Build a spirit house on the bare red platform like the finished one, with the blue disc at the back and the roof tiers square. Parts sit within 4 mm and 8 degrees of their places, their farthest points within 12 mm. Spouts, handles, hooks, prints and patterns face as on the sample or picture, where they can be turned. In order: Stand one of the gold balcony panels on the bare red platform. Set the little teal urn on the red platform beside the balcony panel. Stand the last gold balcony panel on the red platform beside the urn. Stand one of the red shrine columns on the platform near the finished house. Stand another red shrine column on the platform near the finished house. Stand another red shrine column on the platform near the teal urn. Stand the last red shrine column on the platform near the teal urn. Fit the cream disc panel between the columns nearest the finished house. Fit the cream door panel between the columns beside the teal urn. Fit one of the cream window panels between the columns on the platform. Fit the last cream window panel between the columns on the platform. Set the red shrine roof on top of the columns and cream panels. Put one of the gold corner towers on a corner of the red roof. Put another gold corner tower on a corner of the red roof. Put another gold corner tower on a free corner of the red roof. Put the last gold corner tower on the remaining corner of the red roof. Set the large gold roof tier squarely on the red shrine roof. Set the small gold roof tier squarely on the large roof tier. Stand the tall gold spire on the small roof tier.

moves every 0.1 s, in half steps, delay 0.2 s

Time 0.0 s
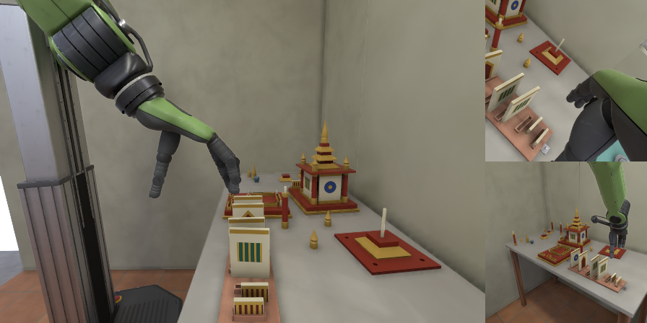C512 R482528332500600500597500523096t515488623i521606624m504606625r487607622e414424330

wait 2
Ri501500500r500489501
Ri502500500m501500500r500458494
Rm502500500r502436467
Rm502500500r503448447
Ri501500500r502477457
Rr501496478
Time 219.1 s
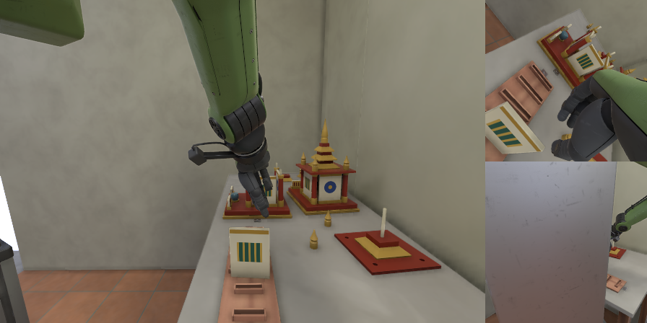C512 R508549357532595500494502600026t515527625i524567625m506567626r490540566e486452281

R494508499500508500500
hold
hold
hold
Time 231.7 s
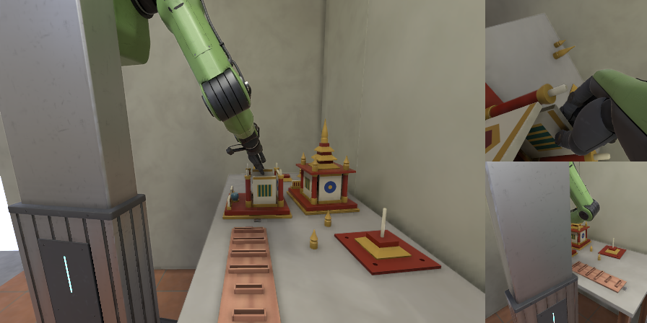C512 R521557472543590510496491599003t515538624i525555625m507555626r490536563e493490375

hold
R500504500t502516494i498492497m499492496r500499501
R500500500t500505498i499497499m500497499
R500500500t500499500i500501500m500501500r500501500
Rt500498500i500502500m500502500r500501499
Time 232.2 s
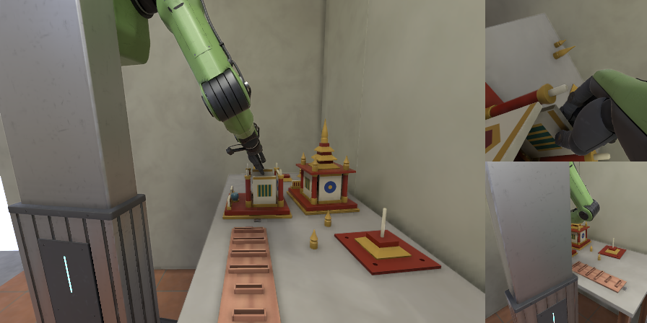C512 R521557472543590510496491599003t515538624i525556625m507555626r490535564e493490375

Rt500497500i500504500m500503500
R500498500t500496500i500504500m500504500
R498484501t500491500i500509500m500510499r500502501
R498468501t500493500r500503502
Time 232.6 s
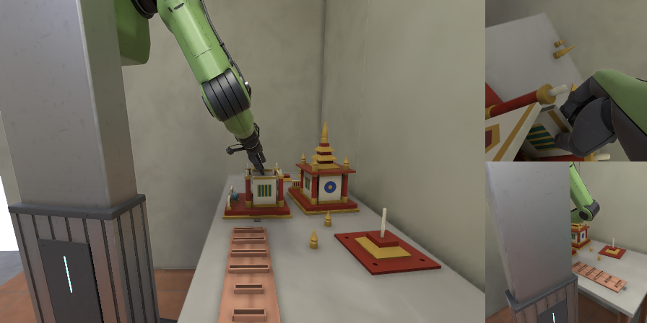C512 R521557472543590510496491600009t515535624i525559625m507558626r490536563e493490375

R494454509501504502500i499505500r500503502
R488446521501508502500m499502500
R478446541501512504500m499500500r500501501
R470450554501516509500
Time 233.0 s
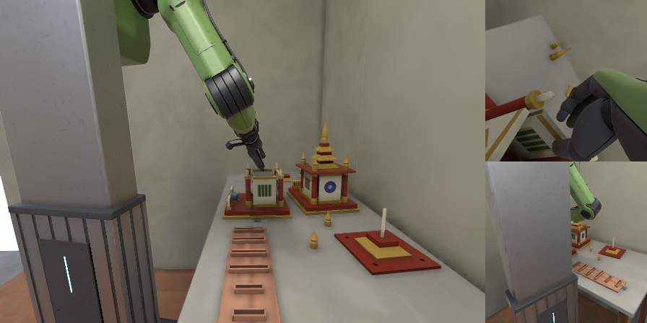C512 R520549473542590509498490600025t515527624i524566625m507567625r490539565e496488375

R465458554500514510500
R467468546500512510500r500501500
R473476534500508507500
R480482524499504506500
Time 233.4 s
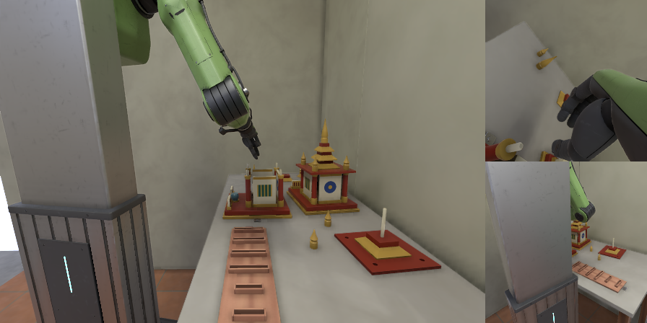C512 R513539484537593505509490599025t515527624i524567625m506567625r490540566e490495385

R489490513500502503500
hold
hold
hold
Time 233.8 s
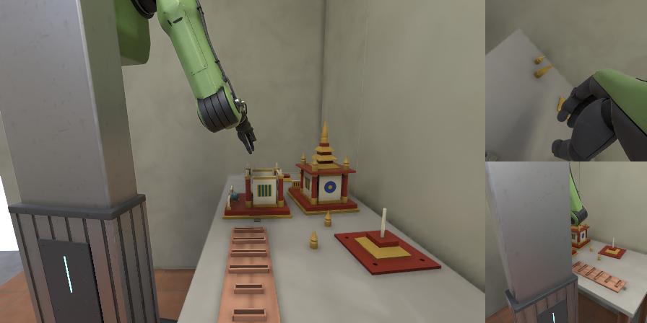C512 R510536488534594504513491599025t515527624i524567625m506567625r490540566e487497389

hold
B500500499
B500500493
B499500482
B498500469
R500500497 B497500457
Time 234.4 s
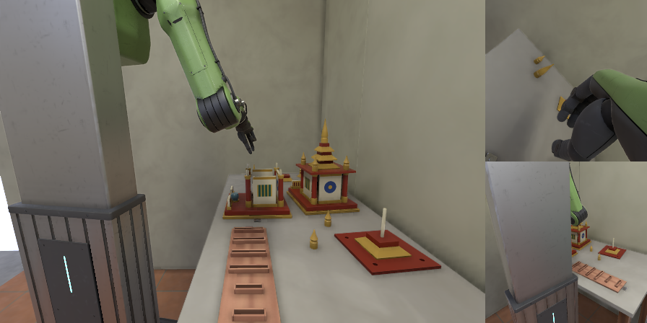C512 R511536487534594504514491599025t515527624i524567625m506567625r490540566e487497387

B496500446
R500500497 B495500437
B495500431
B495500427
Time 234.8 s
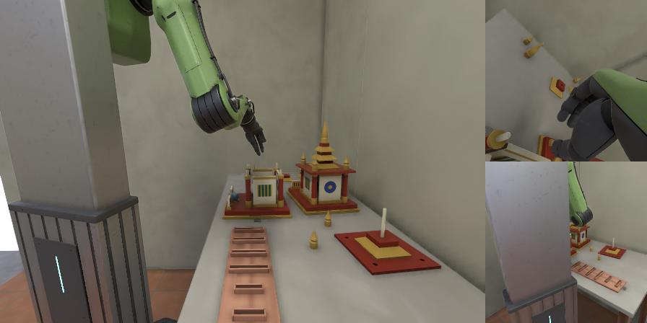C512 R522536471534594499528491596025t515527624i524567625m506567625r490540566e484497374

B495500425
B494500425
R500498500500502500500 B494500427
B495500432
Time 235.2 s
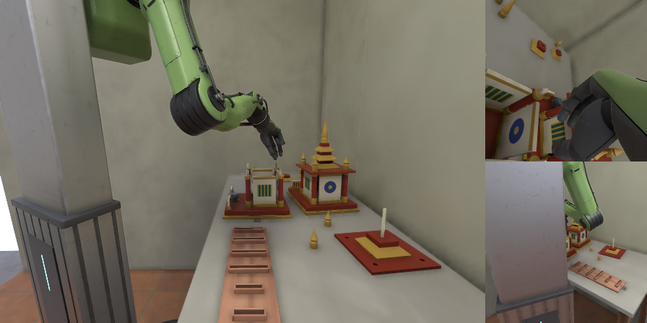C512 R535536442533594491548491587025t515527624i524567625m506567625r490540566e477497356

B496500439
B496500448
B497500458
B498500470
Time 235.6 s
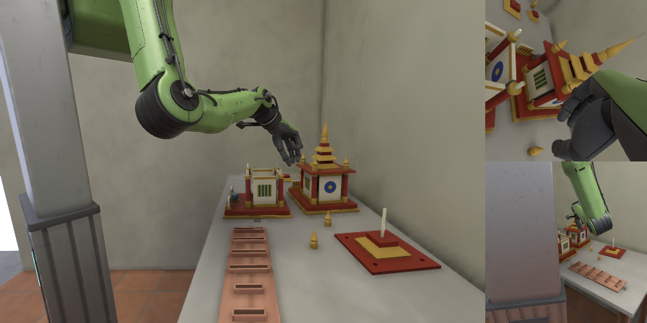C512 R541536415530594485565491575025t515527624i524567625m506567625r490540566e468497343

R500500503500500500500 B499500483
B500500493
B504500491
B509500480
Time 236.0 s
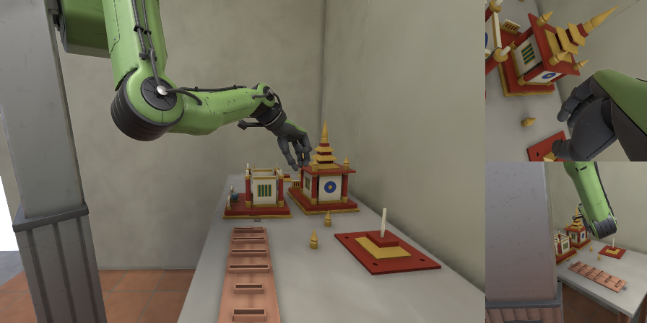C512 R542536404529594483571491570025t515527624i524567625m506567625r490540566e464497339

B514500466
B519499454
R502502499 B523499444
B526499437
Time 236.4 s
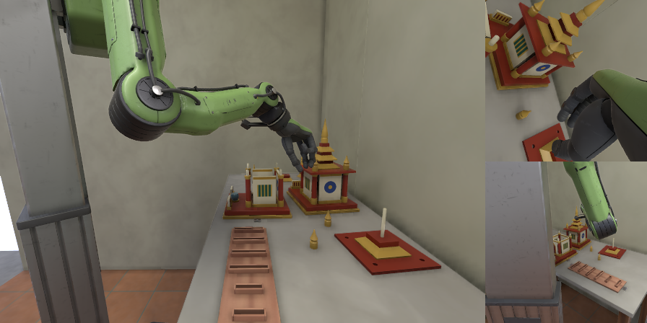C512 R547536395527594480577491563025t515527624i524567625m506567625r490540566e463497338

B528498431
R500500497 B530498426
R500500497 B531498426
B530498427
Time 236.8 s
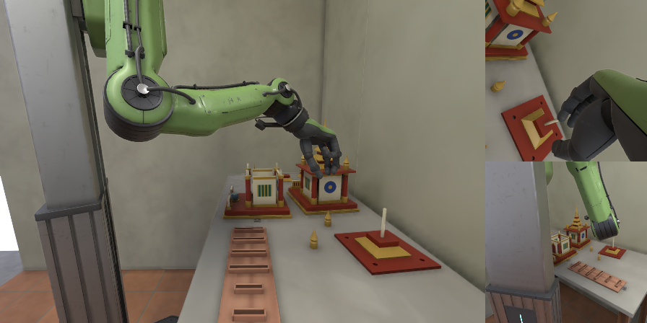C512 R554536376523594475588491547025t515527624i524567625m506567625r490540566e461497334

B529498429
B527498436
B523499444
B519499453
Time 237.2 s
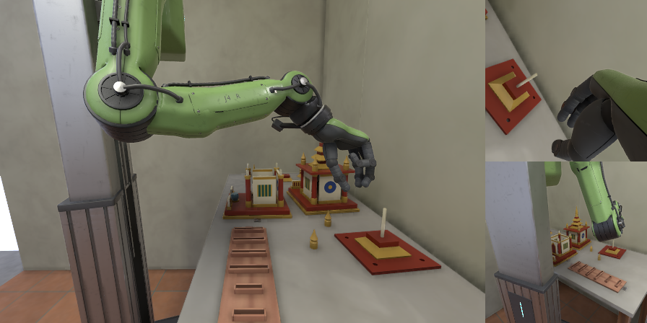C512 R559536351517594470596491527025t515527624i524567625m506567625r490540566e458497332

R498498501 B515499463
B510499475
B505500488
R500498503
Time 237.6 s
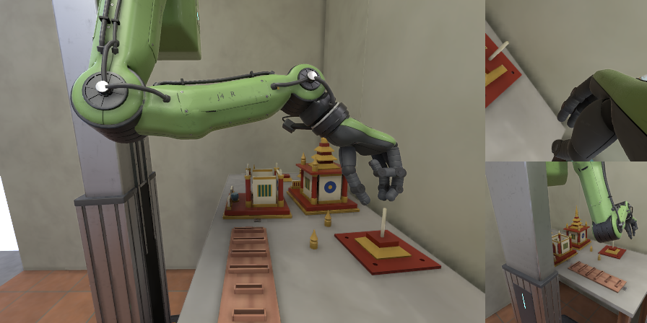C512 R558536337513594469599491514025t515527624i524567625m506567625r490540566e457497331

hold
hold
hold
hold
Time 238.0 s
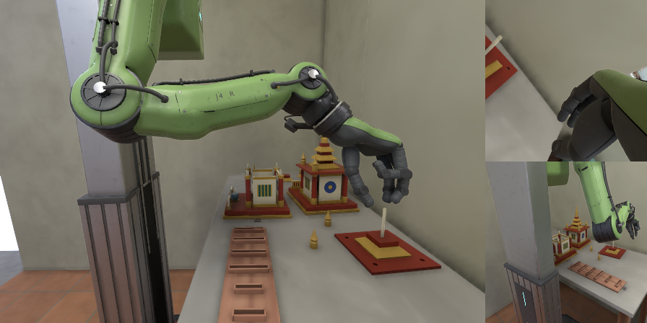C512 R558536336513594469599491513025t515527624i524567625m506567625r490540566e457497331

R513510508503502500500t500493500i500507500m500506500
R529520516507506503500t500485500i500515500m500514500
R545530532511508505500t500480500i500520500m500520500
R556536544513508505500
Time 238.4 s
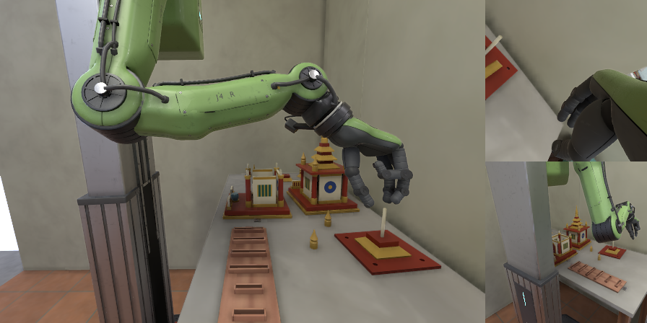C512 R560538337512595470599491512032t515524624i524570625m506570625r490540566e460498335

R562536556516506506500
R564534565516504506500
R560528573516502506500
R556524578516500506500
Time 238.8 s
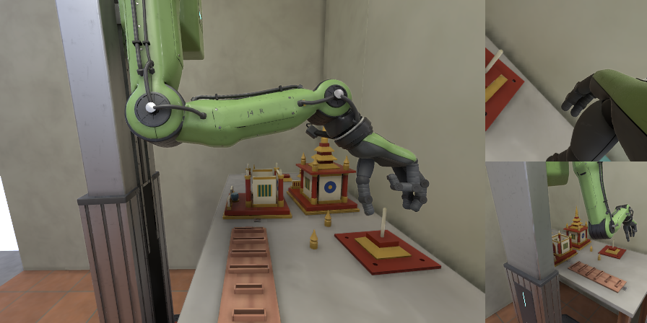C512 R572545347506598480600495506066t515507624i524587625m506588625r490540566e474502348

R553520580515498504500
R549516583515496504500
R542514578512494503500
R534512572511494502500
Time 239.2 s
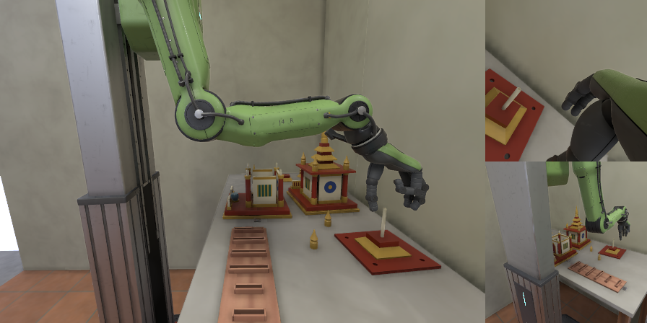C512 R586551367502600494600499507067t515506624i524588625m506588625r490540566e488501361

R524516554508496501500
R514518537506498501500
R507512520
hold
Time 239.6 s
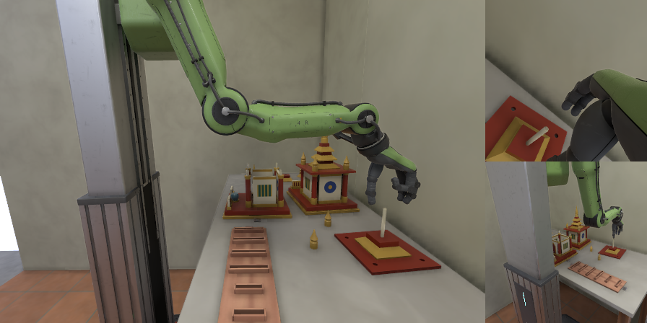C512 R591554379500600499600500510067t515506624i524588625m506588625r490540566e495498368

R498500501500500500500
hold
R500500500
hold
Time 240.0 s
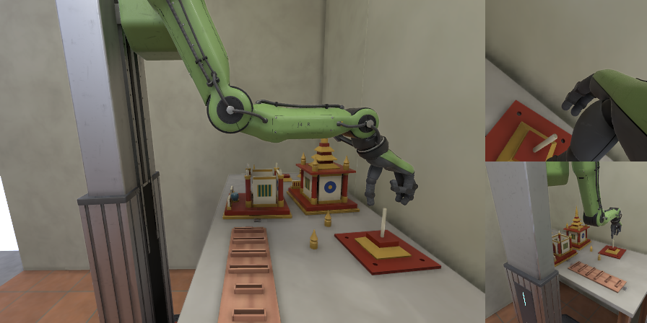C512 R592555380500600500599500510067t515506624i524588625m506588625r490540566e495498368

R500510500
R500528500
R498542501
R498550501
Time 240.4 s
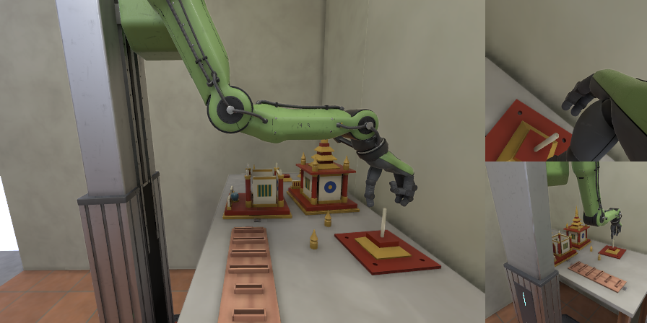C512 R592558380500600500599500510067t515506624i524588625m506588625r490540566e496498368

R500552500
R503552500
R500552500
R500546500
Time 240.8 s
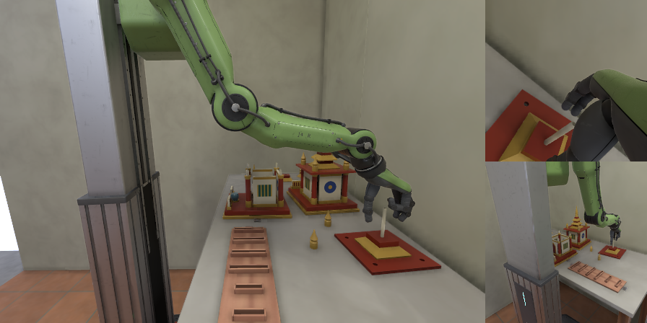C512 R592569380500600500599500510067t515506624i524588625m506588625r490540566e499496368

R500538500
R500530500
R499524498
R500516500
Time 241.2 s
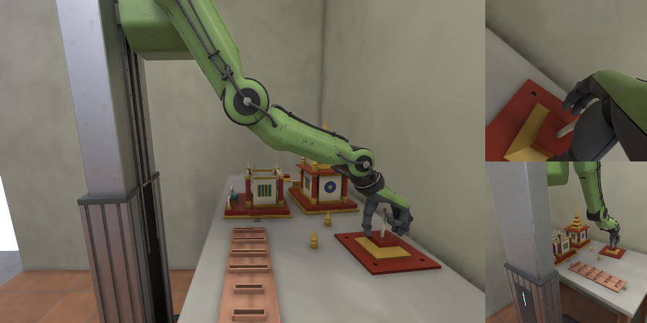C512 R592579380500600500599500510067t515506624i524588625m506588625r490540566e505494369

R500510500
hold
hold
hold
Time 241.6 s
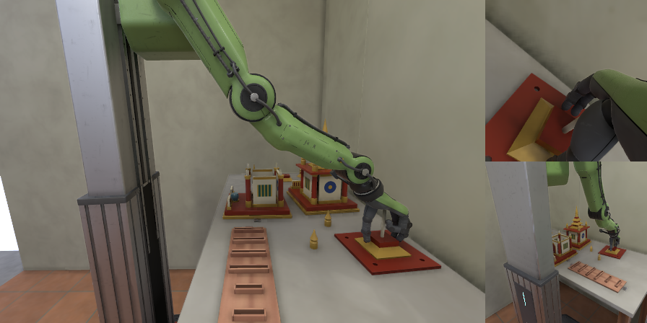C512 R592581380500600500599500510067t515506624i524588625m506588625r490540566e507492369

Rt500506500i500495500m500495500
hold
Rt500506500i500495500m500495500
Rt500505500i500495500m500495500
Rt500504500i500495500m500495500
Rt500504500i500495500m500495500
